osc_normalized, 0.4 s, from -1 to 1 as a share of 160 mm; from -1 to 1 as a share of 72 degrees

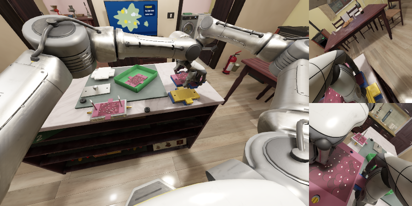R 614 -369 133, 0 1 -100, 9 100 1, 19, tips 16 25 122, 17 74 123, 7 48 68, -11 47 60. L 481 -360 134, -1 1 -100, 9 100 1, 21, tips 15 -25 123, 17 -75 124, 7 -48 68, -11 -46 60. Base. Head -19 46. Camera 132 -30 465, 66 -22 -72, -32 -95 0

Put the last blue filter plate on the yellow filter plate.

[-0.001, -0.074, -0.436, 0.000, 0.000, 0.000, 0.92, 0.000, 0.000, 0.000, 0.000, 0.000, 0.000, 0.000, 0.000, 0.000, 0.000, 0.000, 0.000, 0.001, -0.074, -0.436, 0.000, 0.000, 0.000, 0.90, 0.000, 0.001, 0.002, 0.000, 0.000, 0.000, 0.000, 0.000, 0.000, 0.000, 0.000, 0.000, 0.000, 0.000, 0.000, 0.000, 0.000]
